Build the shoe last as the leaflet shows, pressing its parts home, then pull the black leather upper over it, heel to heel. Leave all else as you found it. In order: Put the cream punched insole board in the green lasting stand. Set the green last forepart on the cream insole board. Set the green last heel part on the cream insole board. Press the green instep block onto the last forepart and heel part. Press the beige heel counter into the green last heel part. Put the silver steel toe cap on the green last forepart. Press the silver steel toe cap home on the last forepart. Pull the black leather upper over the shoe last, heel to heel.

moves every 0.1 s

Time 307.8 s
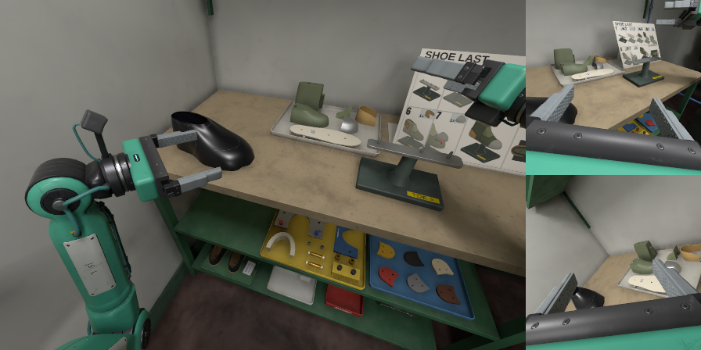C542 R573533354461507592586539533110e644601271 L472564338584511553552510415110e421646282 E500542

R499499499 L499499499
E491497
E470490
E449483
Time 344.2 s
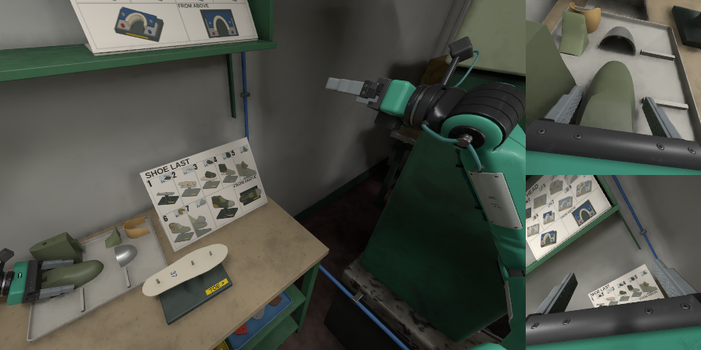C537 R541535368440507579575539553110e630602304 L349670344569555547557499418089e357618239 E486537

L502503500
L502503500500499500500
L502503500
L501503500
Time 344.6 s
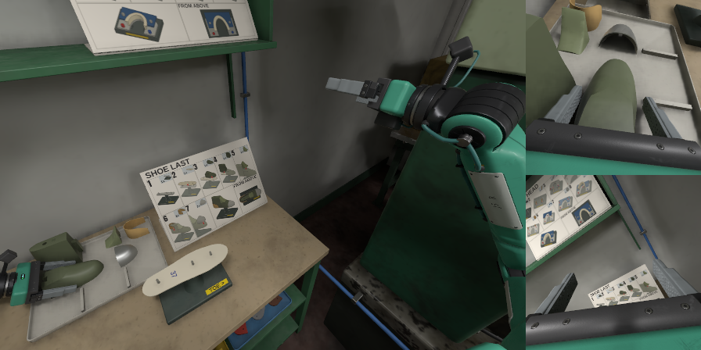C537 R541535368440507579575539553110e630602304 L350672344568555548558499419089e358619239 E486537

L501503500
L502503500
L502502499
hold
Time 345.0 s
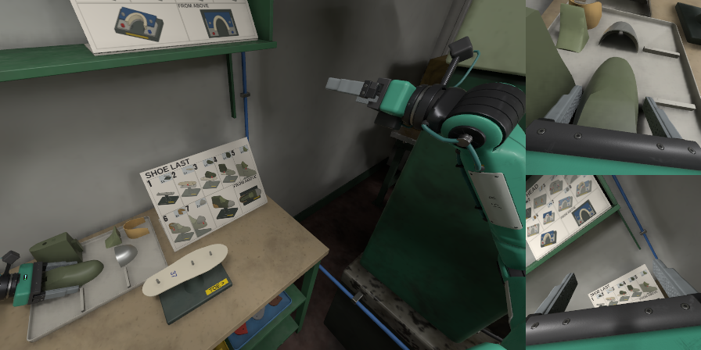C537 R541535368440507579575539553110e630602304 L350673344568555548558499419089e358620240 E486537

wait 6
L501498499500500500460
L501498499500500500460
L501498499500500500460
L500498499500500500490
L500498499500500500490
L500498499501500500490
hold
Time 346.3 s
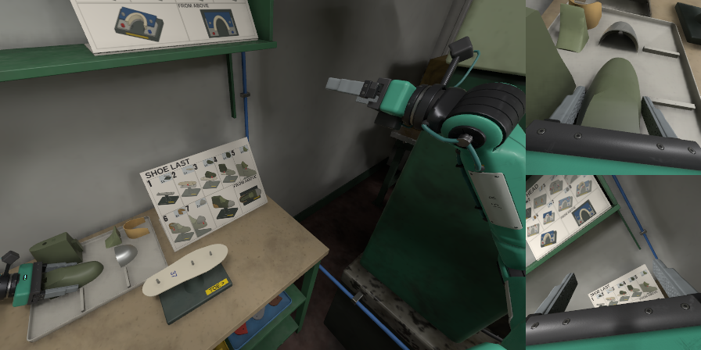C537 R541535368440507579575539553110e630602304 L350673344568555548558499418080e358620240 E486537

hold
L501499499500500500500
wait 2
L501495499
L501490499
L500479499
L503469499
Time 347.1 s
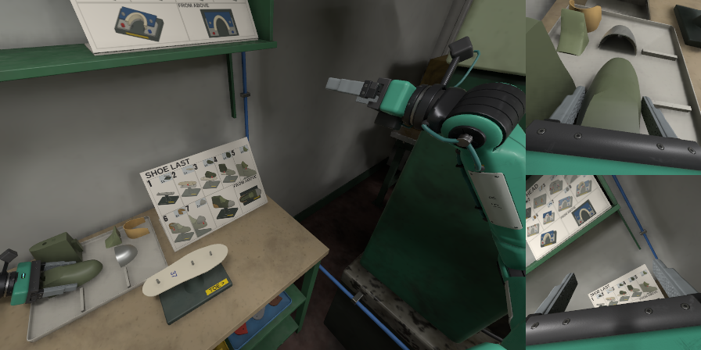C537 R541535368440507579575539553110e630602304 L350671344568555548558499419080e357619238 E486537

L513460500
L525459500e494496485
L539465502
L549474503
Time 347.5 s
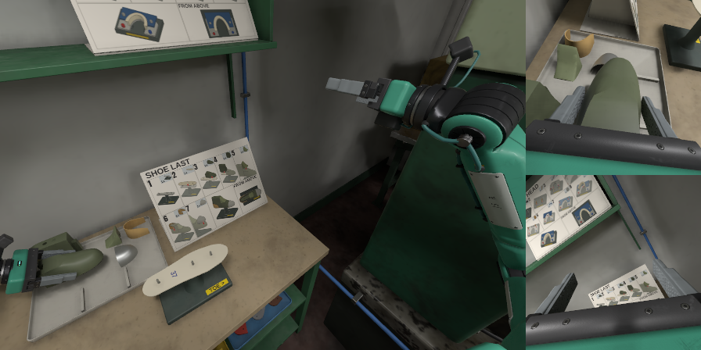C537 R541535368440507579575539553110e630602304 L359655345568556548558500419080e354616231 E486537

L555479504
L555481504
L555480504500501499500
L554480503
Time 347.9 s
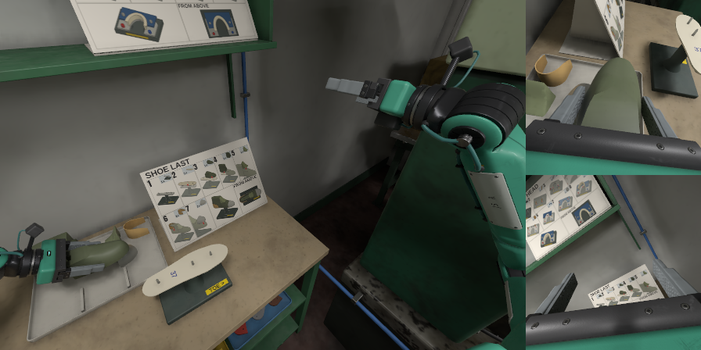C537 R541535368440507579575539553110e630602304 L382647347568556548558499418080e354617228 E486537

L554479504
L554480504
L554479504
L554478503500501500500
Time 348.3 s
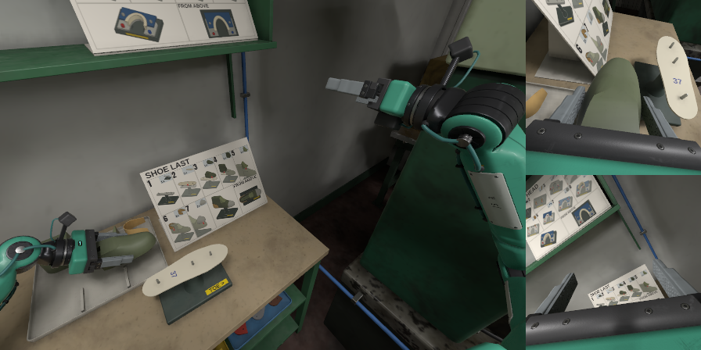C537 R541535368440507579575539553110e630602304 L404640349568556547558499418080e355618231 E486537

L554477503
L552479503
L549483503e513510522
L543489503
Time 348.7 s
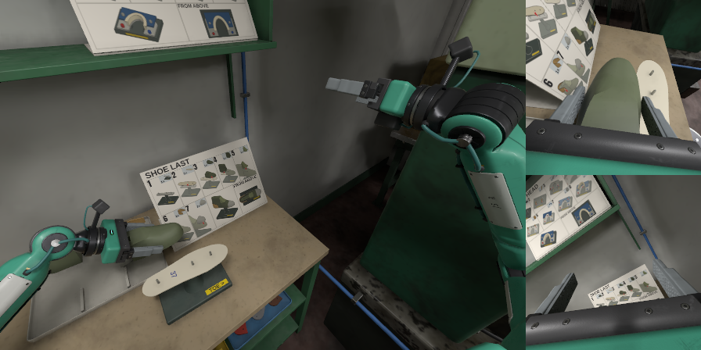C537 R540535368440507580575539553110e629602304 L425632351568556547557499418080e359621239 E486537

L529499501
L515505500
L505506498
hold
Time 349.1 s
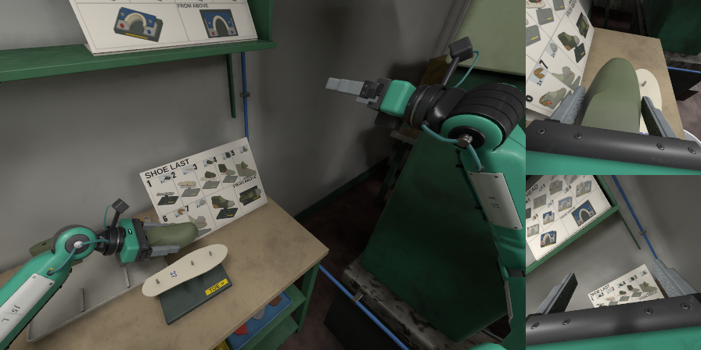C537 R541535368440507579575539553110e629602304 L434633352568556547557499418080e362623242 E486537

hold
hold
L503498498
L508499496
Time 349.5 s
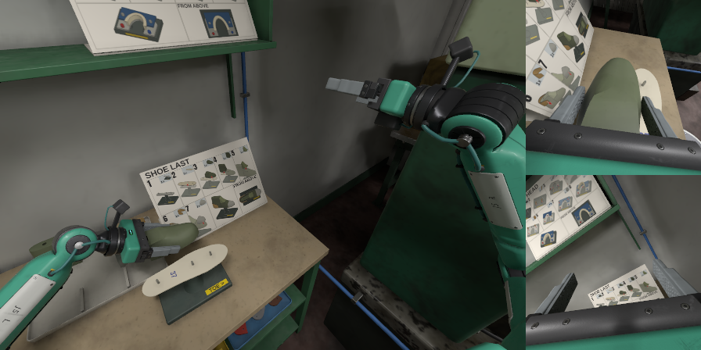C537 R541535368440507579575539553110e629602304 L435633351568556547557499418080e362624242 E486537

L516500494
L523501492
L529503490501500500500
L532505489
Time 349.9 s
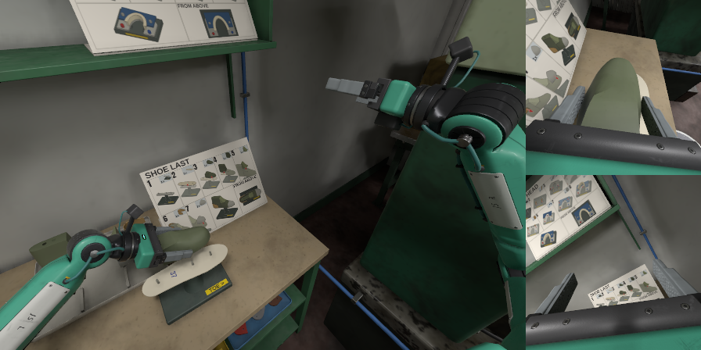C537 R541535368440507579575539553110e629602304 L445635348568556547557500418080e364626242 E486537

L531506489
L526507490
L518508493
L511509495
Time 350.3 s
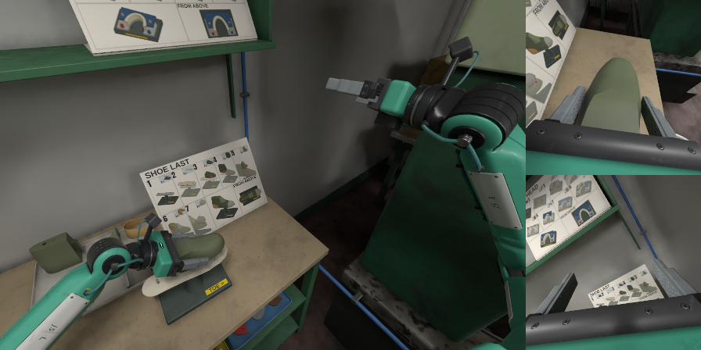C537 R540535368440507579575539553110e629602304 L454639345568556547557500418080e368630243 E486537

L505507497
L501503498
L500500499
hold
hold
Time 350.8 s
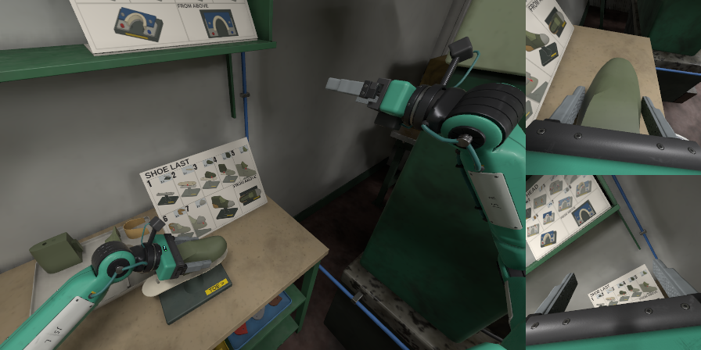C537 R540535368440507579575539553110e629602304 L455641345568556547557500418080e370632242 E486537

hold
L499498498500500501500
L499499497
L500500497
L500501498
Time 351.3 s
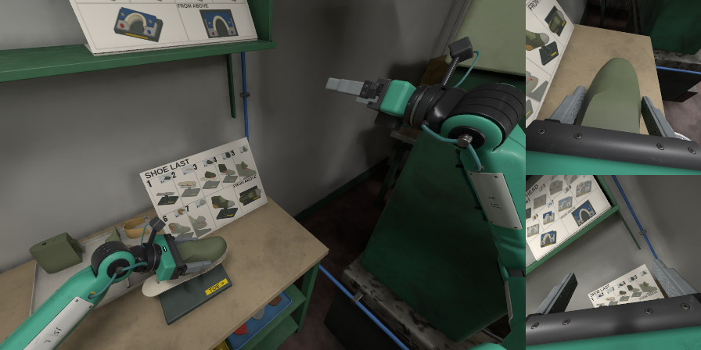C537 R540535368440507579575539553110e629602304 L455641345568556547557500418080e369631242 E486537

L500501499
L500502499
L500502499
L499501499
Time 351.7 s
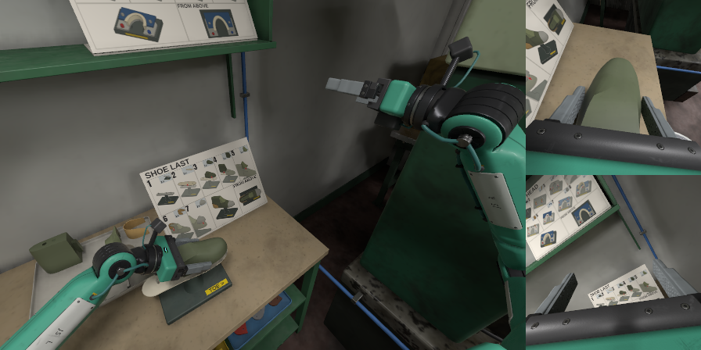C537 R540535368440507579575539553110e629602304 L456642345568556547557500418080e370632242 E486537

L499502498
L499503498
L500504499
L500503499
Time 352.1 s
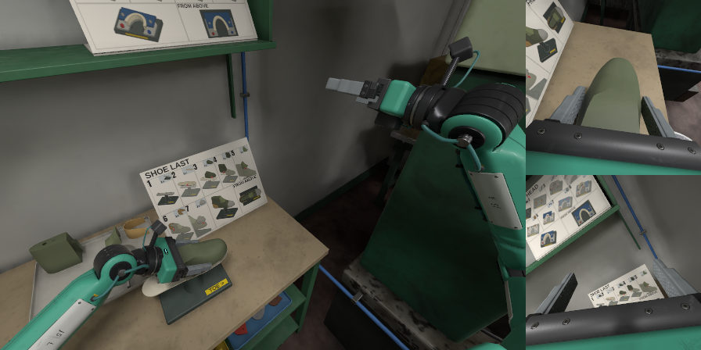C537 R540535368440507579575539553110e629602304 L455644345568556547557500418080e370632241 E486537

L500503499
L499502499
L500502499
L500502499
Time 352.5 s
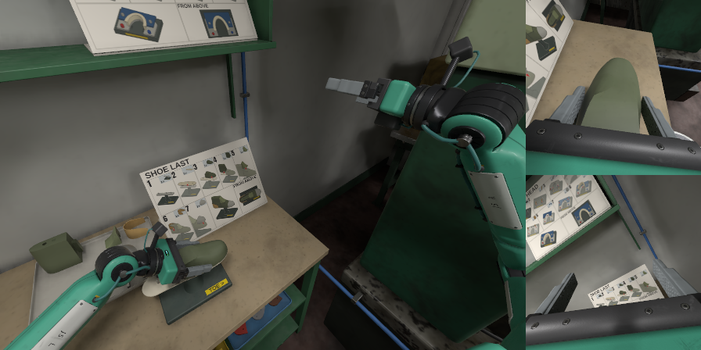C537 R540535368440507579575539553110e629602304 L455646345568556547557500418080e370633241 E486537

L500503499
L499503499
L500499499500500500500
hold
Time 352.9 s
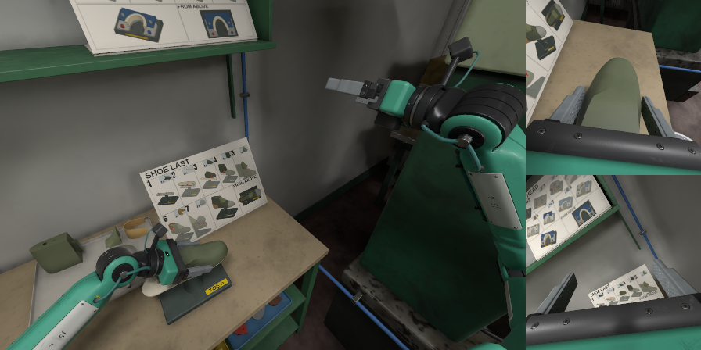C537 R540535368440507579575539553110e629602304 L455646345568556547557500418080e370633241 E486537

hold
hold
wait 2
L499498499500500500517
L499499499
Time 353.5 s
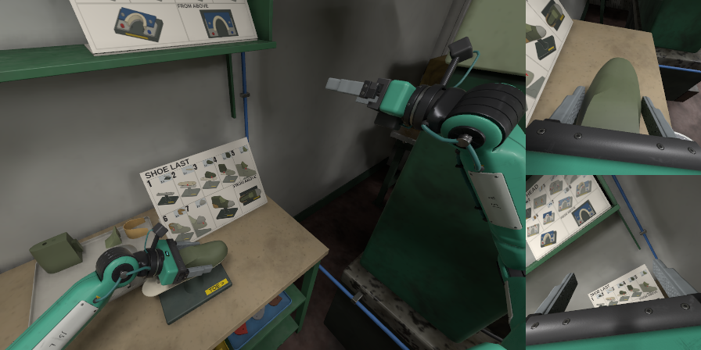C537 R540535368440507579575539553110e629602304 L455646345568556547557500418086e370633241 E486537

L500500499500499501500
hold
L500499498
hold
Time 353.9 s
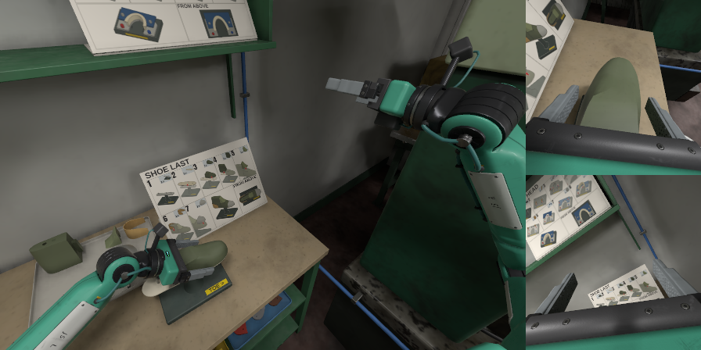C537 R540535368440507579575539553110e629602304 L456646345567557548558500418097e370633241 E486537

L499499499
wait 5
L499500499
hold
hold
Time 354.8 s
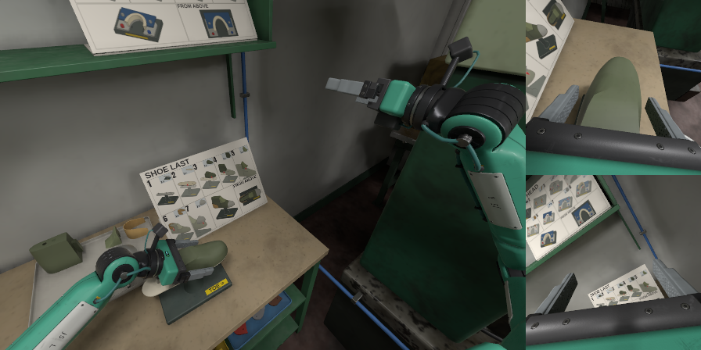C537 R540535368440507579575539553110e629602304 L455646345567557548558500418097e370633241 E486537

L500498499
L500494498501501499500
L499488497
L495478495
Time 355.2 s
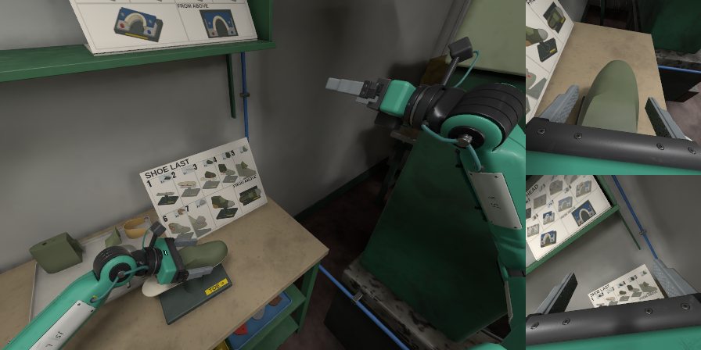C537 R540535368440507579575539553110e629602304 L455643344568556548557500418097e370632241 E486537

L491469493
L485465489
L480466486
L482475486
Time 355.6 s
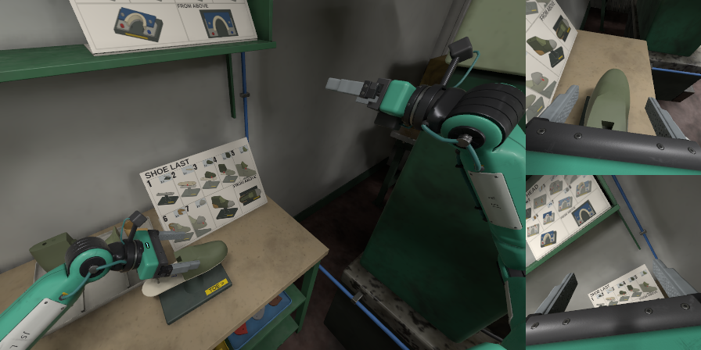C537 R540535368440507579575539553110e629602304 L448630340568556548557501418097e363626239 E486537

L487484489
L494493494
hold
hold
hold
